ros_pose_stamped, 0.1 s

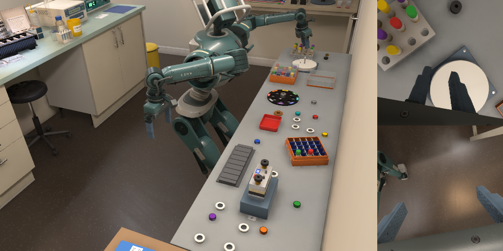R 57 -589 192, 0 0 -100, 0 -100 0, 110. L 328 663 114, 23 23 -95, 71 -71 0, 29. Base. Camera 705 -1483 915, -42 72 -55, 88 48 -5
right_pose: {position: {x: 0.0571, y: -0.5894, z: 0.1919}, orientation: {x: 1.000, y: 0.000, z: 0.000, w: 0.000}}
right_gripper: {position: 0.1100}
left_pose: {position: {x: 0.3275, y: 0.6630, z: 0.1141}, orientation: {x: -0.911, y: -0.379, z: -0.150, w: 0.062}}
left_gripper: {position: 0.0290}
base: {forward: 0.0000, left: 0.0000, turn_left: 0.000}

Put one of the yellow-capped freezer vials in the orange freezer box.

right_pose: {position: {x: 0.0573, y: -0.5895, z: 0.1918}, orientation: {x: 1.000, y: 0.000, z: 0.000, w: 0.000}}
left_pose: {position: {x: 0.3278, y: 0.6629, z: 0.1141}, orientation: {x: -0.911, y: -0.379, z: -0.150, w: 0.063}}
base: {forward: -0.0016, left: 0.0233, turn_left: 0.021}
